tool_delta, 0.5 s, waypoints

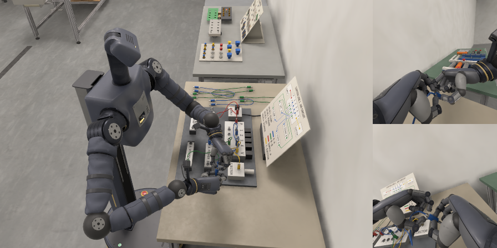R 87 1048 869, 33 44 84, 93 -2 -36, 2, tips 17 34 107, 19 57 108, 7 45 63, -10 43 56, -22 42 51. L 89 1033 873, -21 80 -56, -66 31 69, 5, tips 17 -33 106, 18 -62 108, 6 -43 74, -10 -40 66, -21 -39 59. Base. Camera 1250, -3 66 75, 100 4 0

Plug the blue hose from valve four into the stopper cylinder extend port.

R500500500500500500498t501508496i502491495m500500500r500500500l500500500 L500500500500499500496t500498500i500504499m500500500r500500500l500500500 B500500500
